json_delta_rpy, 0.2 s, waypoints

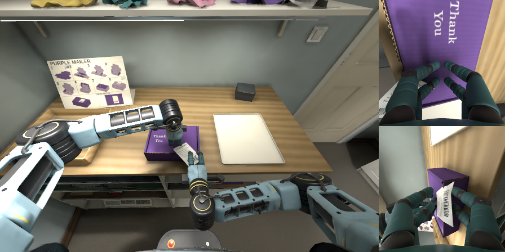R 401 -21 99, 91 6 -40, -41 0 -91, 30, tips 18 -23 131, 19 24 131, -19 23 131, -19 -23 131. L 506 59 95, 25 0 -97, 97 -1 25, 6, tips 19 11 131, 19 -11 131, -19 -11 131, -19 12 131. Base. Head 0 49. Camera 131 0 610, 66 0 -75, 0 -100 0

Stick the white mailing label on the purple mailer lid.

{"right": {"position": {"x": 0.5, "y": -1.1, "z": 0.1}, "rotation": {"roll": 0.3, "pitch": 0.7, "yaw": -0.4}, "thumb": {"thumb_x": 0.0, "thumb_y": -0.1, "thumb_z": 0.0}, "index": {"index_x": 0.0, "index_y": -0.2, "index_z": -0.6}, "middle": {"middle_x": 0.0, "middle_y": 0.1, "middle_z": -0.1}, "ring": {"ring_x": 0.0, "ring_y": -0.1, "ring_z": -0.1}}, "left": {"position": {"x": -22.0, "y": 0.0, "z": -6.0}, "rotation": {"roll": 0.2, "pitch": 0.5, "yaw": 0.0}, "grip": 0.15, "thumb": {"thumb_x": 0.0, "thumb_y": 0.2, "thumb_z": 0.1}, "index": {"index_x": 0.0, "index_y": -8.9, "index_z": 2.7}, "middle": {"middle_x": 0.0, "middle_y": -11.0, "middle_z": 3.0}, "ring": {"ring_x": 0.0, "ring_y": 0.3, "ring_z": 0.4}}, "base": {"forward": 0.0, "left": 0.1, "turn_left": 0.0}, "head": {"pan": -0.1, "tilt": -0.2}}
